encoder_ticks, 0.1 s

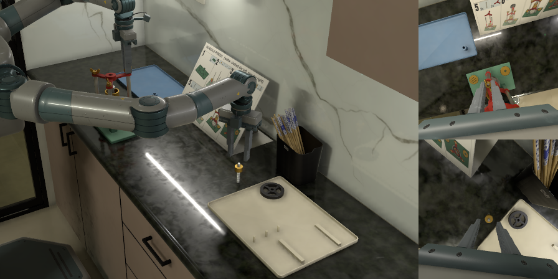R joints 92 53 -91 65 91 -90 -18, 697 -520 115, 0 1 -100, 50 -87 -1, 47. L joints 104 24 -90 101 -77 92 -109, 573 58 226, 0 0 -100, -10 -99 0, 16. Torso joints 668. Base. Camera -242 -1807 1140, 46 72 -52, 85 -53 1
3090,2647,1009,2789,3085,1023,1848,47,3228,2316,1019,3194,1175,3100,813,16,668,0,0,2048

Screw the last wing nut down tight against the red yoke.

3090,2648,1009,2789,3085,1023,1848,47,3254,2312,984,3193,1186,3073,1052,49,668,0,0,2048
